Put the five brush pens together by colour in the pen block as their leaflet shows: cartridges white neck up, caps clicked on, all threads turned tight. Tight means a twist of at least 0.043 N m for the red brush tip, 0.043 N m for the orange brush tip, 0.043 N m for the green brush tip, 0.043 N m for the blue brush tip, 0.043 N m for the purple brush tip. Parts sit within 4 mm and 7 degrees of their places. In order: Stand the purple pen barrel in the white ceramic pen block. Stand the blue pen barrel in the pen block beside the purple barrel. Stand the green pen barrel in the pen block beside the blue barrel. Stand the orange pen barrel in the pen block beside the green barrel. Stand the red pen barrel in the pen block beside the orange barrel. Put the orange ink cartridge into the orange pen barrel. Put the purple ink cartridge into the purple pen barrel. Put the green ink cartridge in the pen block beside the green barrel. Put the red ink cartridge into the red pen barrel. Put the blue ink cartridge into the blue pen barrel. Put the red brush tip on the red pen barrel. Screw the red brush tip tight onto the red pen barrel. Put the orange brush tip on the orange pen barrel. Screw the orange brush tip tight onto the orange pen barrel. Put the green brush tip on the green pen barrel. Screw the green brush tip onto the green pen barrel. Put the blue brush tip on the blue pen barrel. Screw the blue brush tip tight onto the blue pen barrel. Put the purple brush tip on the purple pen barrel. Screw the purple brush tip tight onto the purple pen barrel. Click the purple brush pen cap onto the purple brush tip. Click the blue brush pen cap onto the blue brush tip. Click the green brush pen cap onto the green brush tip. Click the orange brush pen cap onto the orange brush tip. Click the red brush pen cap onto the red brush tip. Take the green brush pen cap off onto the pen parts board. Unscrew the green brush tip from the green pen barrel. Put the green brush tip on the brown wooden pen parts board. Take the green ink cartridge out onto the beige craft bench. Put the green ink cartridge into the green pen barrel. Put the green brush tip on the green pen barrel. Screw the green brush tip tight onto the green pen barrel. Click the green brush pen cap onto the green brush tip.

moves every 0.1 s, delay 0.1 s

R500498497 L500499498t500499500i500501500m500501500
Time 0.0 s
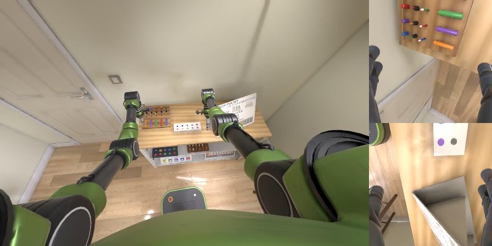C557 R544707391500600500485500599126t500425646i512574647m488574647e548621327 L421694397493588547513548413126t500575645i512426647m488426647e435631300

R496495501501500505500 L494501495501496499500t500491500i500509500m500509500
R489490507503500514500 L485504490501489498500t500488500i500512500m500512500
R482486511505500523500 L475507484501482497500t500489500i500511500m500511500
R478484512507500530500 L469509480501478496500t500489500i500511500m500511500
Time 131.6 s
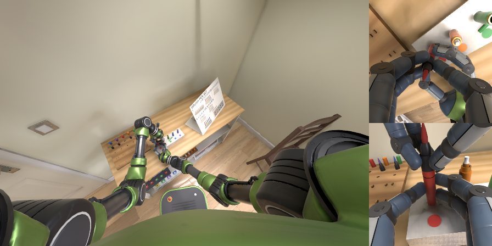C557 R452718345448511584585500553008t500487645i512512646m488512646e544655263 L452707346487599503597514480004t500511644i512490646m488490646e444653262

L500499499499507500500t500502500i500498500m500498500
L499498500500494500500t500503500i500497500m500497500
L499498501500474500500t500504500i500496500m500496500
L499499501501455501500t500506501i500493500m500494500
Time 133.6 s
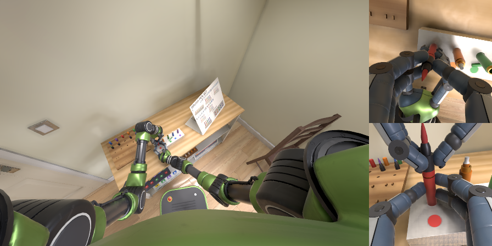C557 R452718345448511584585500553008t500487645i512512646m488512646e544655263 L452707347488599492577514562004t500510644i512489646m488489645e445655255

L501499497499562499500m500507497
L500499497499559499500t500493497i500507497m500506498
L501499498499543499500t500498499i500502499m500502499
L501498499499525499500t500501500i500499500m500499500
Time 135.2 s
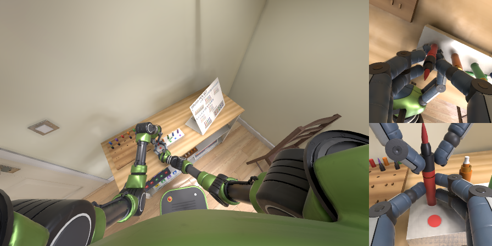C557 R452718345448511584585500553008t500487645i512512646m488512646e544655263 L451706347491599490558513580014t500515645i512485647m488484646e445655252

L501500500500493501500t500499500i500501500m500501500
L501500499500506501500t500496498i500503498m500502499
L501500498500526500500t500493497i500505498m500504498
L502500498499545500500t500493497i500506498m500505498
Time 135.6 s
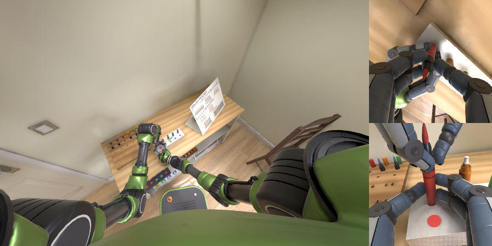C557 R452718346448511584585500553008t500487645i512512646m488512646e544655263 L452707348494599489535513593007t500512645i512488647m488487646e445655251

L502499498499557500500i500506498
L502499498499561499500t500493497m500505498
L502499497499562499500t500492496i500507497
L502499497499563499500t500491496i500508497m500506498
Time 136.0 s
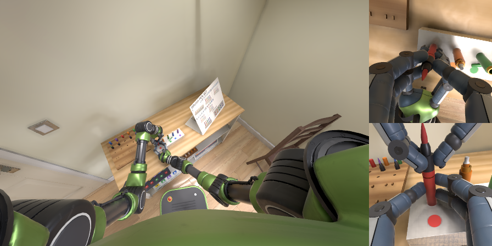C557 R452718345448511584585500553008t500487645i512511646m488512646e544655263 L452707347488599493583514555005t500511644i512488646m488489646e445655255

L501499497499563499500t500491496m500507498
L500499498499559499500t500493497i500506497m500505498
Ri500480490m500480491 L500499498499543499500t500498499i500502499m500502499
L501498499499524499500t500501500i500499500m500499500
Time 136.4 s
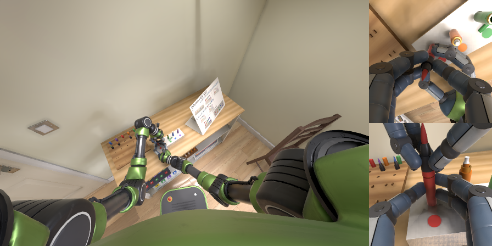C557 R452718345448511584585500553008t500487645i512512646m488512646e544655263 L452707346487599503597514480004t500510644i512489646m488489646e444653262

L500498499499507500500t500502500i500498500m500498500
L499498500500494500500t500503500i500497500m500496500
L499499501500474501500t500504500i500496500m500495500
L500499501501455501500t500506500i500495500m500494500
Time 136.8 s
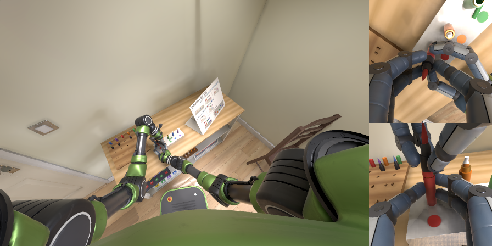C557 R452718345448511584585500553008t500487645i512512646m488512646e544655263 L452707346488599504592513463009t500513644i512486646m488486646e444652264

L500499501501443500500t500505501m500497501
L501499500502439500500
L500499500502438500500t500502501
L500500500502438500500t500497500i500503500m500503500
